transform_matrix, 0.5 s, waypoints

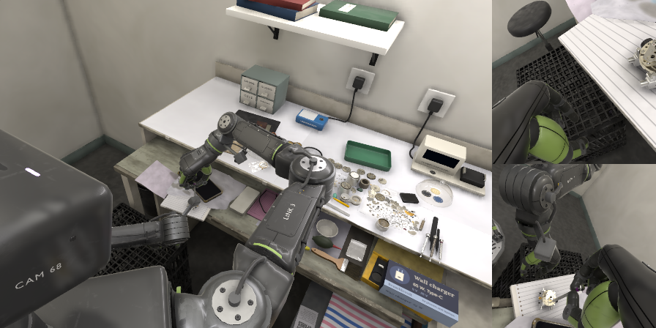R 507 -212 893, 0 11 -99, -22 97 11, 0, tips 18 37 106, 19 52 108, 7 45 63, -11 43 56, -22 42 51. L 448 -130 721, 9 -23 -97, -69 -72 11, 12, tips 15 -27 124, 15 -67 125, 6 -43 74, -10 -41 66, -22 -39 59. Camera -110 -171 1544, 71 -23 -67, -25 -97 7
right matrix: -0.976 -0.217 0.003 0.507 -0.215 0.970 0.114 -0.212 -0.028 0.111 -0.993 0.893; gripper: 0.000; thumb: 0.018 0.037 0.106; index: 0.019 0.052 0.108; middle: 0.007 0.045 0.063; ring: -0.011 0.043 0.056; little: -0.022 0.042 0.051
left matrix: 0.721 -0.687 0.086 0.448 -0.657 -0.718 -0.231 -0.130 0.221 0.111 -0.969 0.721; gripper: 0.012; thumb: 0.015 -0.027 0.124; index: 0.015 -0.067 0.125; middle: 0.006 -0.043 0.074; ring: -0.010 -0.041 0.066; little: -0.022 -0.039 0.059

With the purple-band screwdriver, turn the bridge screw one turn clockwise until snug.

right matrix: -0.976 -0.217 0.003 0.506 -0.215 0.970 0.114 -0.210 -0.028 0.111 -0.993 0.893; thumb: 0.019 0.041 0.105; index: 0.020 0.048 0.106
left matrix: 0.721 -0.688 0.086 0.448 -0.657 -0.718 -0.231 -0.130 0.220 0.110 -0.969 0.721; index: 0.015 -0.066 0.125; little: -0.021 -0.039 0.059
